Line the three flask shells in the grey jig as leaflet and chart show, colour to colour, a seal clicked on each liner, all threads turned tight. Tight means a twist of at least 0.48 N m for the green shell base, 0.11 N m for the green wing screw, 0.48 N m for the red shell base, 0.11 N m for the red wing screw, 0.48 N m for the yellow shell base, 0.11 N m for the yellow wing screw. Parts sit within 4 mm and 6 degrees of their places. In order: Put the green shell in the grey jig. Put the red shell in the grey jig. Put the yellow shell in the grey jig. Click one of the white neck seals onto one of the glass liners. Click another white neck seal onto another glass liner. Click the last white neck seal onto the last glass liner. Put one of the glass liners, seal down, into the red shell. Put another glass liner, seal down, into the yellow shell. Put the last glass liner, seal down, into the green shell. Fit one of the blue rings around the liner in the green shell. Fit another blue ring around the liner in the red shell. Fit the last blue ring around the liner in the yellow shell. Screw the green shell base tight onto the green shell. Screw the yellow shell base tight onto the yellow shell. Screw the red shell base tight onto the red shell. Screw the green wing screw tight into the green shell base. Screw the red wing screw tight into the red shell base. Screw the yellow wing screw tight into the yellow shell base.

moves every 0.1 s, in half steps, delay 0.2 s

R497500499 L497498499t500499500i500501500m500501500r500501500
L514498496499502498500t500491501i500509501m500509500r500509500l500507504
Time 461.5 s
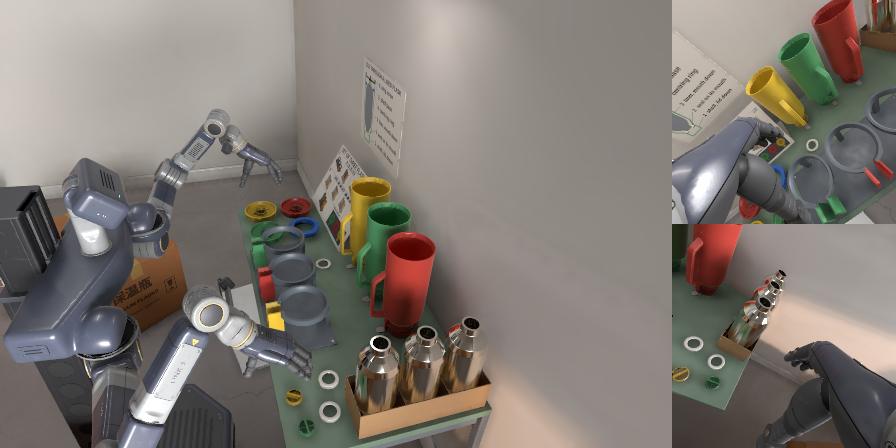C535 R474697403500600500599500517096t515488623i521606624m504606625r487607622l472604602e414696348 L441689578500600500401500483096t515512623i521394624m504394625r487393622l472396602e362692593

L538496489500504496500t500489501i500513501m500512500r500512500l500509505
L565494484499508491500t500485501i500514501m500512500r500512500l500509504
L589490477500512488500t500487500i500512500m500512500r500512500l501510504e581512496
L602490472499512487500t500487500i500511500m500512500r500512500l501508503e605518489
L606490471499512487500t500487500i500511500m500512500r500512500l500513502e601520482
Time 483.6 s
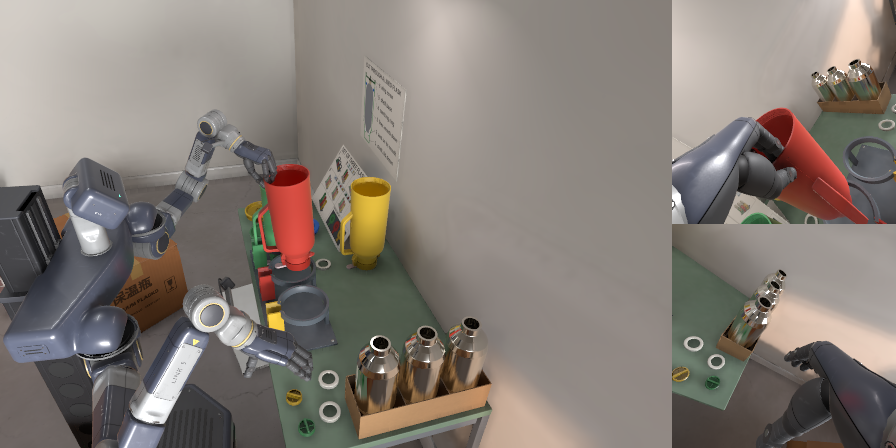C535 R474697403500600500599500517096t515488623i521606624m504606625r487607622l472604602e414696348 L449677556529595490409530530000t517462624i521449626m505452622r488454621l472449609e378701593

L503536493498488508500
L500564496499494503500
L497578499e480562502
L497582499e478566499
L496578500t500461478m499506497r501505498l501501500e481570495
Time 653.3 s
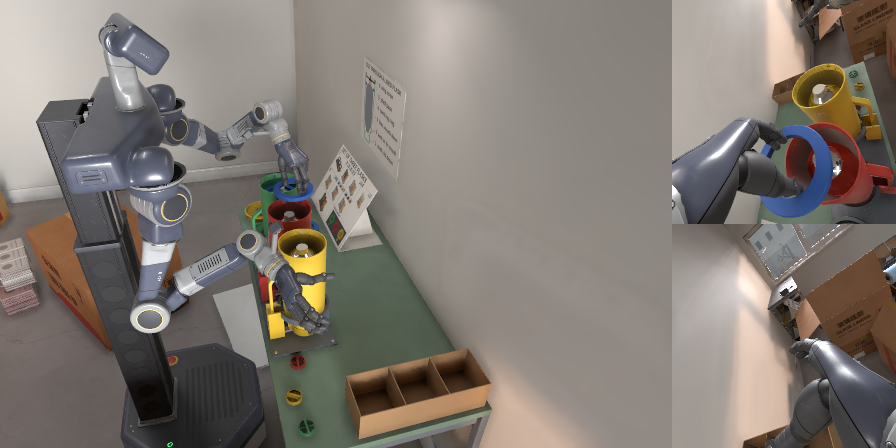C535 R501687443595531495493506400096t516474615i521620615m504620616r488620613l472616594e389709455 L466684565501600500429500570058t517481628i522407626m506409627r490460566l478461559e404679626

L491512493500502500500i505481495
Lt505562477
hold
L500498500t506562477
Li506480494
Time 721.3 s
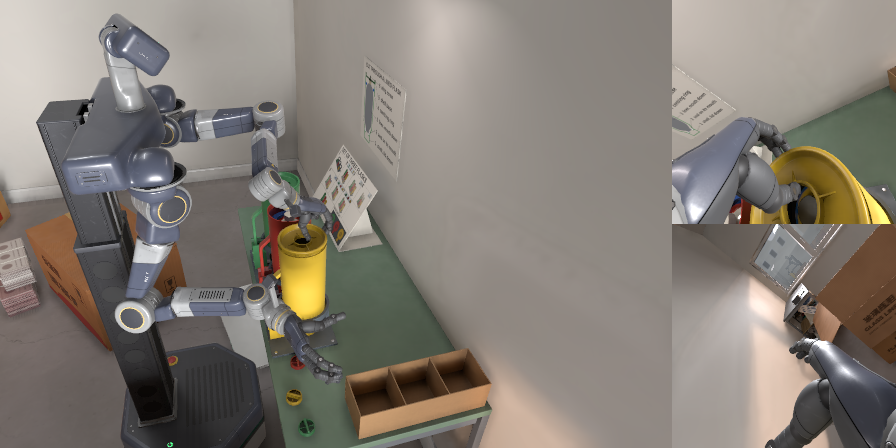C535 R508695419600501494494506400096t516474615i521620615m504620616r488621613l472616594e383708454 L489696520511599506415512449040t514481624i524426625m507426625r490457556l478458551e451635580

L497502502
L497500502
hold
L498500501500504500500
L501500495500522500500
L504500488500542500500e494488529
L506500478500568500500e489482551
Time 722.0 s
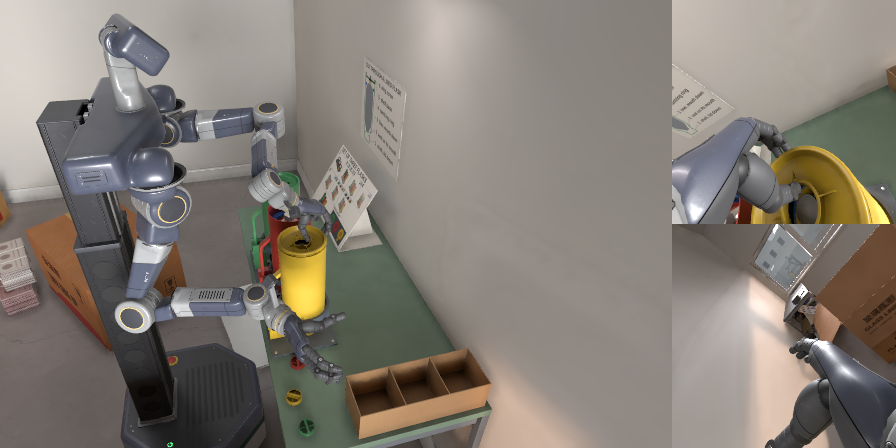C535 R508695419600501494494506400096t516474615i521620615m504620616r488621613l472616594e383708454 L489698520511599505414512450040t515481624i524426625m507426625r490457556l478458551e451636581

L503500470500590500500e482486567
L497502464500600500500e477490574
L491502466499600498500e474494569
L484502470498590501500e478494553
L482502474498582501500e483478534
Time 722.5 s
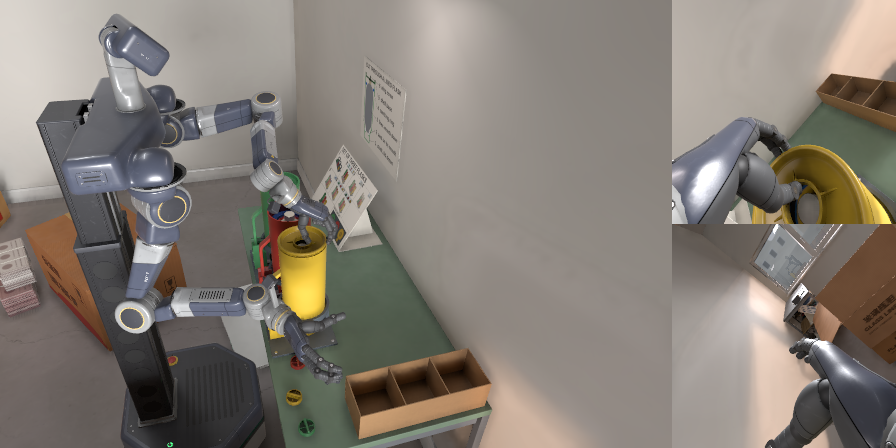C535 R508695419600501494494506400096t516474615i521620615m504620616r488621613l472616594e383708454 L490698513511599498402512514040t516481624i523425626m507427625r490457556l478458551e447632595

L482502478498574501500e488470519
L482502485498564501500e490482515
L482502490498556501500
L480502491500554500500
L479502492500558500500e501562506
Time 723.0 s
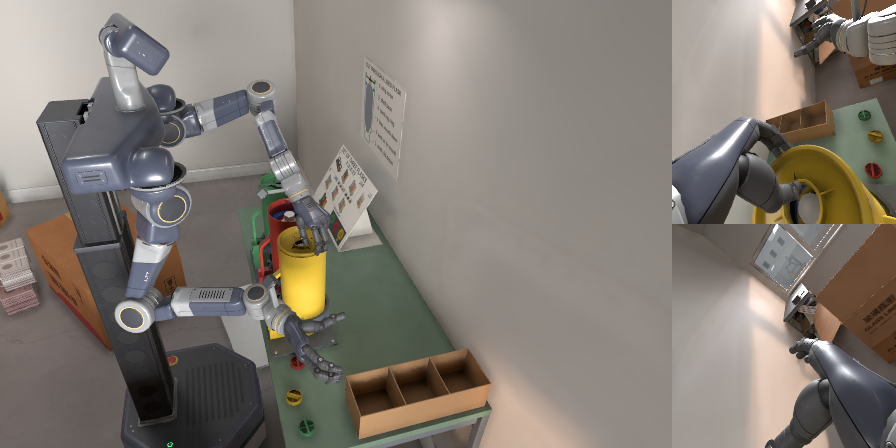C535 R508695419600501494494506400096t516474615i521620615m504620616r488621613l472616594e383708454 L486698506507599490437512576040t516480624i523425626m507426625r490457556l478458551e443627603

L475502494498564501500e501576502
L471500494498568501500e504578488
L468502498501576502500e510562471
L463502501500590500500e519546449
L461500509500600500500e525528432
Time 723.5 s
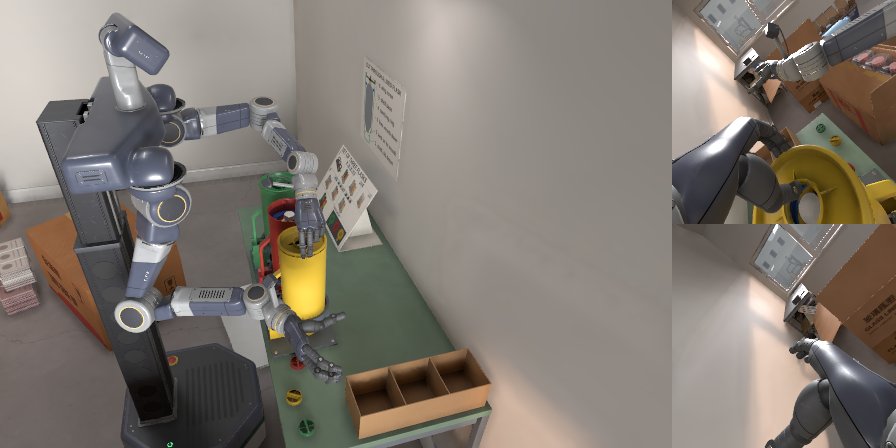C535 R508695419600501494494506400096t516474615i521620615m504620616r488621613l472616594e383707454 L481698504501599488487513598040t517481624i523425626m507427625r490457556l478458551e443642604

L463502515500602500500e526512419
L467502522500602500500e527496409
L470500527503602501500e521486406
L477500528503588501500e514484417
L486500523503568501500t503458484i498523494m499518494
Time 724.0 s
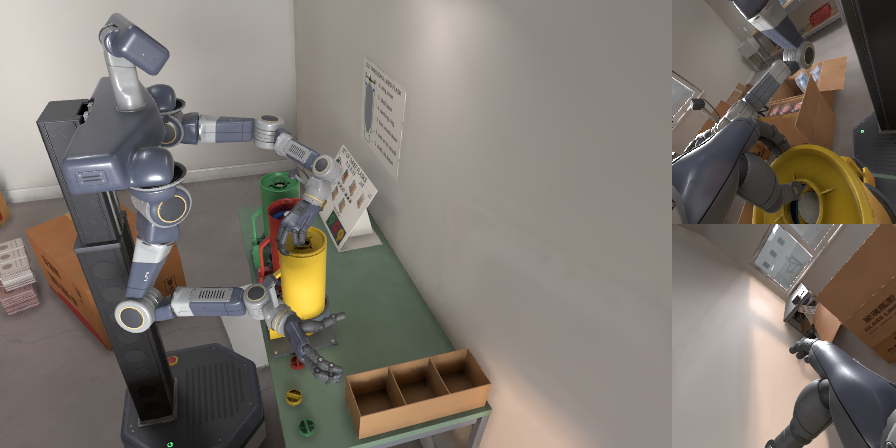C535 R508695419600501494494506400096t516474615i521620615m504620616r488621613l472616594e383708454 L472698506491599490569513572040t517480624i523425626m507426625r490457556l478458551e449648586

L491500517502542499500t501479495i499511498m499509498
Lt500501500i500500501m501500500
L498500504502504499500t500502500i500499500m500498500
Lt500502500i500498500m500497500
Lt500503500i500497500m500497500
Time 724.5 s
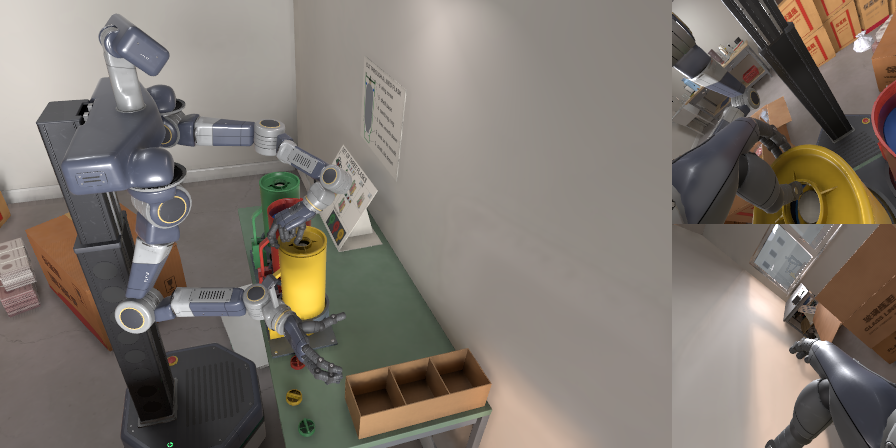C535 R508695419600501494494506400096t516474615i521620615m504620616r488621613l472616594e383708454 L468698511488599496595512528041t517482624i523424626m506426625r490457556l478458551e451646573

L497498502500500500500t499507500i500494500m500494500r500502502l500501502
L497498502t499504500i500495499m500496500r500503504l500501503
Lt499501500i500499499m500499500r500502507l501502506
L497484502t499507500i500493500m500493500l500500504
L497462502t499515500i500485500m500484500r500500503l500500502
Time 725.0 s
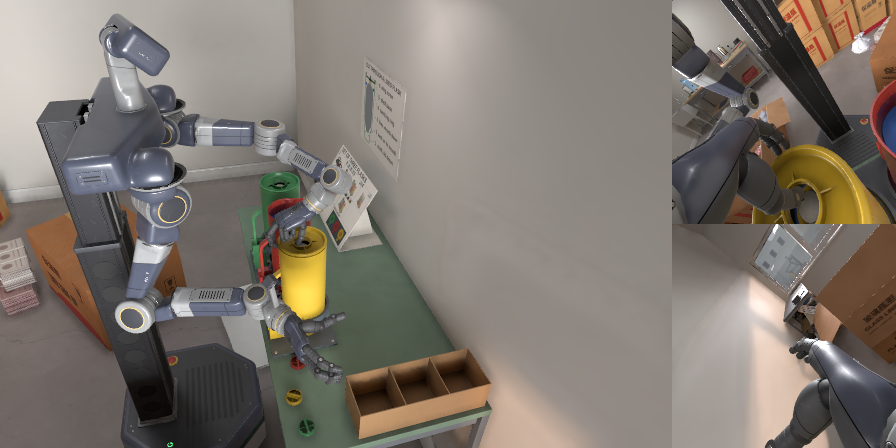C535 R508695419600501494494506400096t516474615i521620615m504620616r488621613l472616594e383708454 L468698511488599497595512527054t516488624i523418626m507419625r490459558l478459552e451646572

L498462501t499522499i500477499m500477500r500500502l500500502
Lt500518498m500481500r500500502
L497496502r500500502
Lt500504499r500500502l500500502
hold
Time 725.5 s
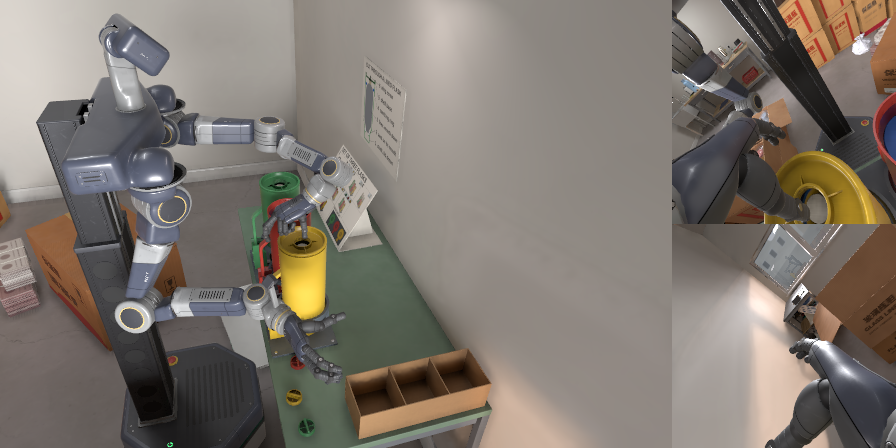C535 R507695419600501494494506400096t516474615i521620615m504620616r488621613l472616594e383708454 L468692511488599497595512527096t515508624i524395625m507398626r490459564l478460557e451643573

hold
Lt500502500i500497499m500499500
Lt500509496i499489494m499493496r500500509l500500502
Lt499516491i498484490m498484490r498483537l500497524
Lt501520486i498481486m498483488r496440547l496469544
Lt501516487i499485487m498483487r496420531l491428532
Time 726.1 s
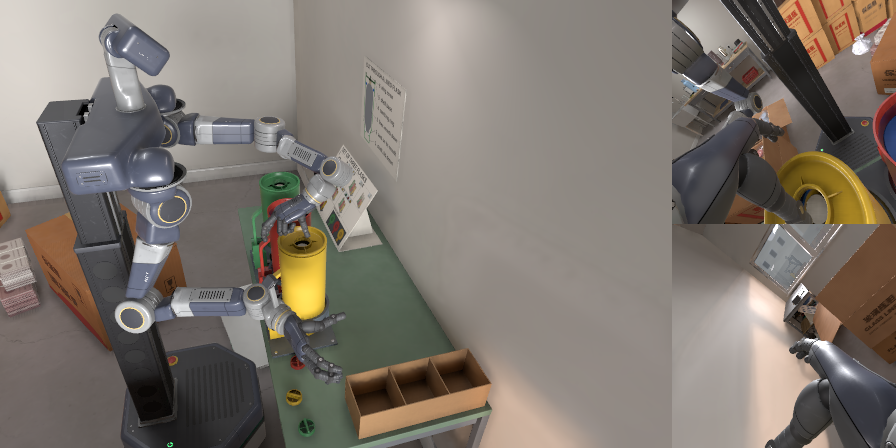C535 R508695419600501494494506400096t516474615i521620615m504620616r488621613l472616594e383708454 L468692511488599497595512527096t515516622i523391623m506392625r490460568l478460560e451643573

Lm499489491r500427502l491421503
Lt497503497l493448484
Lt499501499r501484492l500483487
L497498499r500495497l500493491
L501498495503484489500l501495494
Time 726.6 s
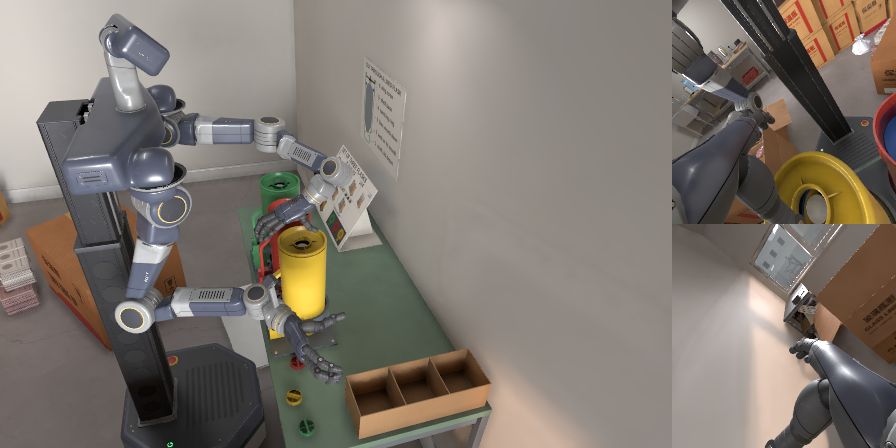C535 R508695419600501494494506400096t516474615i521620615m504620616r488621613l472616594e383708454 L468692511488599497595512527096t515536607i522371608m504370609r487374607l469382592e451643573

L507498491507462477500l500497496e497484546
L515498491508434481500l501500500e492486565
L524500490505412492500l500499500e488494570
L529502494500402500500e482506576
L529504501497400499500e476504582
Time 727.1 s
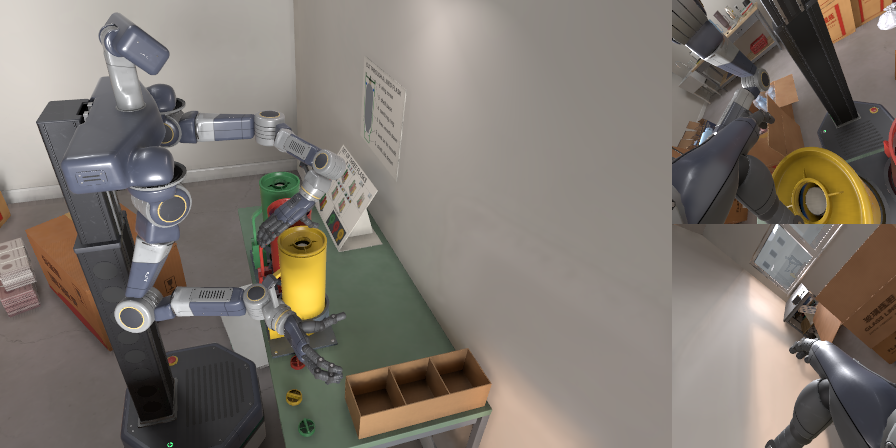C535 R508695419600501494494506400096t516474615i521620615m504620616r488621613l472616594e383707454 L471692509500600500585500553096t515536607i522370607m504369608r487369605l470376584e451641581

L524508509499400498500e472490582
L518510515499400498500e470476574
L512508516497408499500e472456559
L505508516497418499500e478430537
L500510516499424498500e481416518
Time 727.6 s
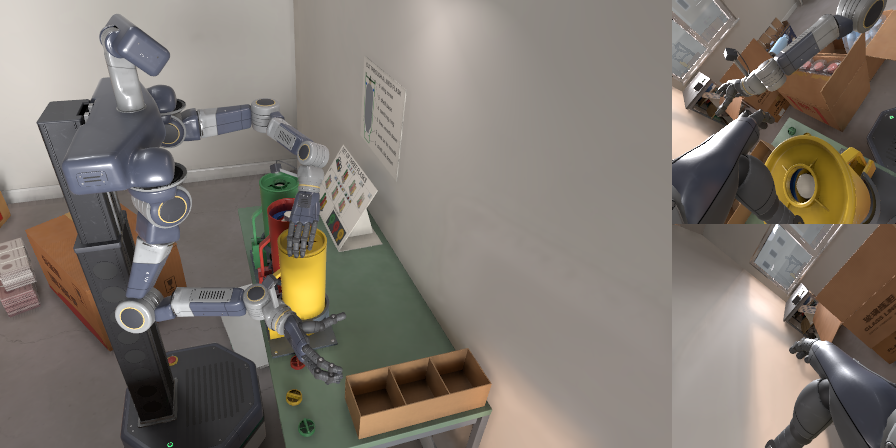C535 R508695419600501494494506400096t516474615i521620615m504620616r488621613l472616594e383708454 L479694510500600501508499600096t515536607i522370607m504369608r487369605l470376585e445639602

L498506513499434498500e486414497
L493506509498440501500
L493506509498442501500e497452479
L492508507500438500500e507504489
L495508503500432500500e519550493
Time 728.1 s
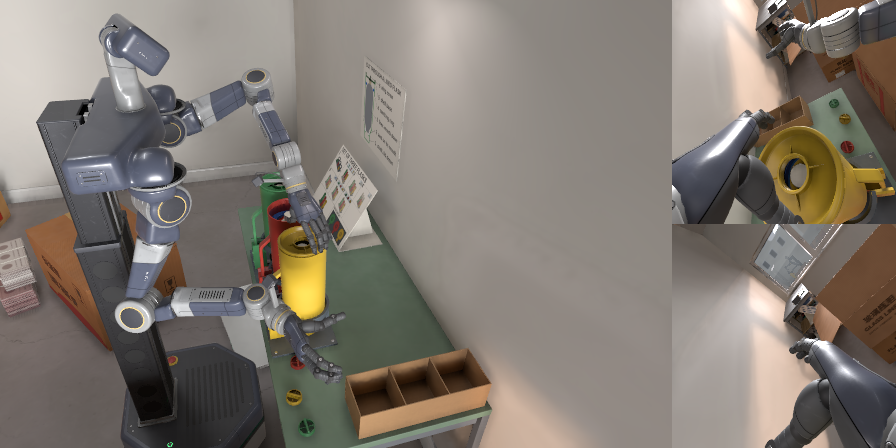C535 R507695419600501494494506400096t516474615i521620615m504620616r488621613l472616594e383708454 L479696514500600500443500582096t515536607i522370607m504369608r487369605l470376585e440617604

L500506500499428498500e526564482
L500506500500418500500
L500506500500406500500e533520427
L501506497502400499500
L502508499502400499500e528518402
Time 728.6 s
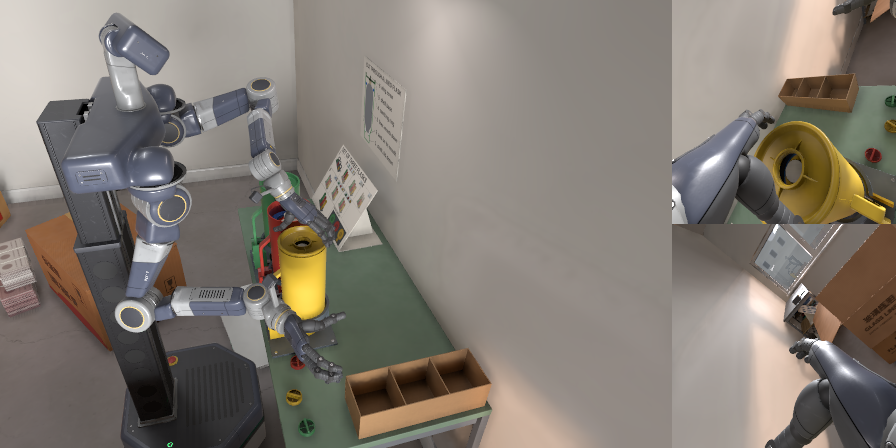C535 R508695419600501494494506400096t516474615i521620615m504620616r488621613l472616594e383707454 L479699515499600500405499530096t515536607i522370607m504369608r487369605l470376585e445625599

L498506501502418499500e518516417
L497504502503440501500t500497503i500505504m500504503r500503503l501504504e510508438
L495504503501466502500t500490509i500513510m500512510r500512510l502510511
Lt500488509i500513510m500512510r500512510l502507507e501496486
Lt500491507i500502501m500504503r500506504l501501501
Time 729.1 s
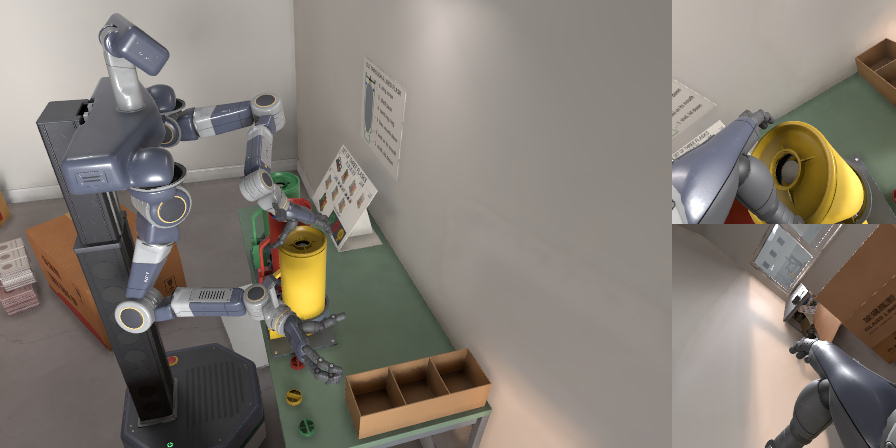C535 R508695419600501494494506400096t516474615i521620615m504620616r488621613l472616594e383708454 L479700514500600500412500453096t515536607i522371608m504370609r487370605l470377586e451629577

L498502501500502500500t501497501m500496496
L498504501500518500500i499500498m500496495
L499502503500540500500t500498499i499502500m500498497
L498500504500566500500t498494503i500505503m500503501r500503502l500503503e489484563
L496500505500588500500t497494504
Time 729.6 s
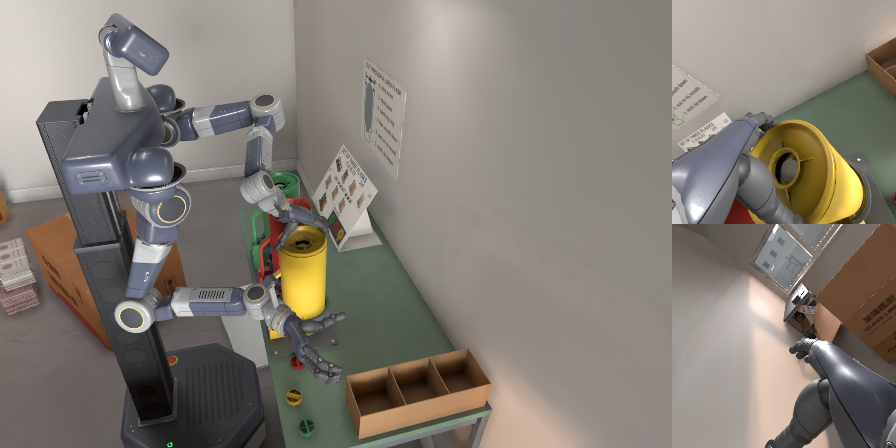C535 R508695419600501494494506400096t516474615i521620615m504620616r488621613l472616594e383708454 L479701514500600499411500454096t516533610i521376612m504374612r487379612l472382591e451628577

L494502506502598499500m500503502r500502502e474484585
L496502505502600499500r500499500e469484584
L498502504500592500500t497496503r500501500
L498504504498580501500t497496502r500502501e474484550
L498502504498572501500r500501500
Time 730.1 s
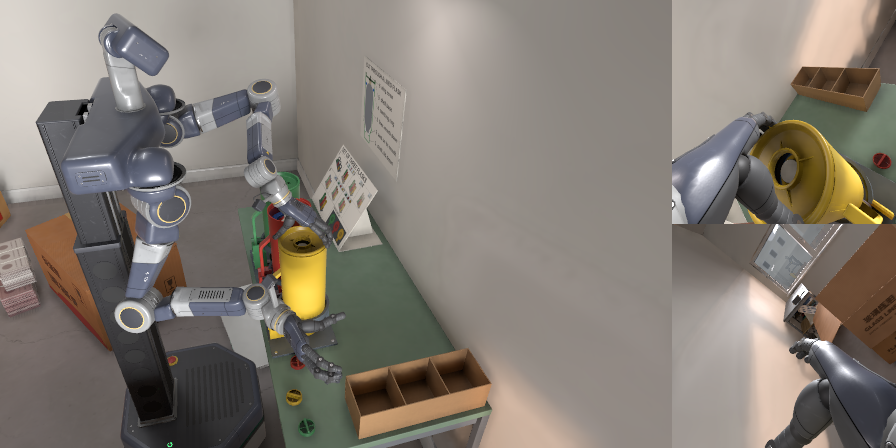C535 R507695419600501494494506400096t516474615i521620615m504620616r488621613l472616594e383708454 L479701514500600501404499529096t516531611i521377613m504376613r487380614l472385594e445624596

L498502504500566500500
L501502502499562498500i501507504m500503502r501502501
L501502502497560499500
L501502502498564501500t498498501i500508505m500504502e496590525
L501502502500568500500
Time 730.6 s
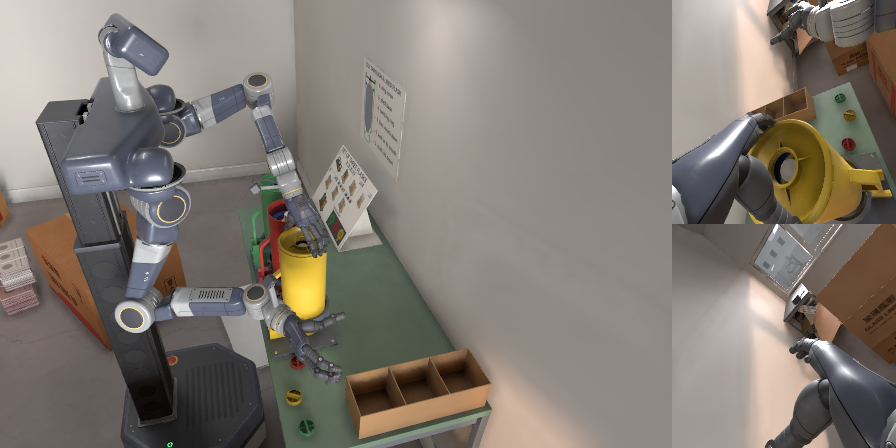C535 R507695419600501494494506400096t516474615i521620615m504620616r488621613l472616594e383708454 L478701515500600501443499582096t515529613i521376612m504375613r487379613l472385594e441624606

L499502503500572500500t498496502i500509505m500505502r500503502
L499502503500584500500
L501502502500596500500t497495502i500510504r500504502e529542439
L500502500498600501500t497494503i500510505r500505502
L500502500500600500500e538506403
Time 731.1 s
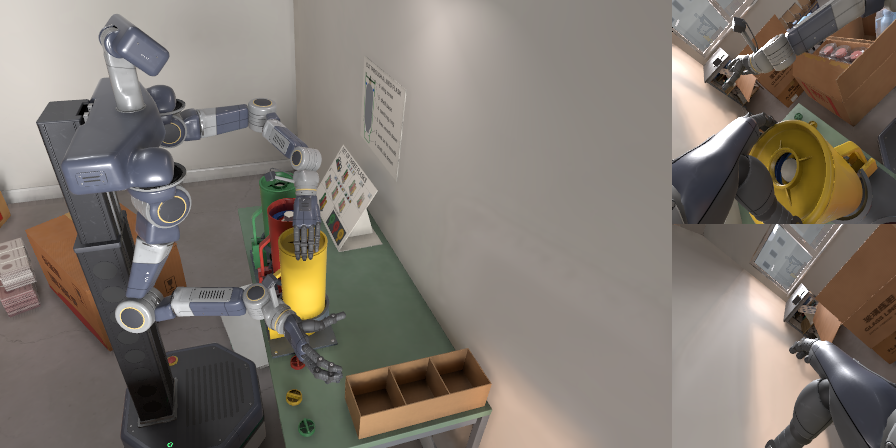C535 R507695419600501494494506400096t516474615i521620615m504620616r488621613l472616594e383708454 L478701515500600501505499600096t515529613i522377613m504376614r488380614l472385594e442644606

L499502498500600500500t497494503i500512505m499506501r500505502
L499502498501596502500t497492504i500512506m500506502e526490387
L497502499501576502500
L497502499500552500500t496490505i500512506r501504502
L497502502500526500500
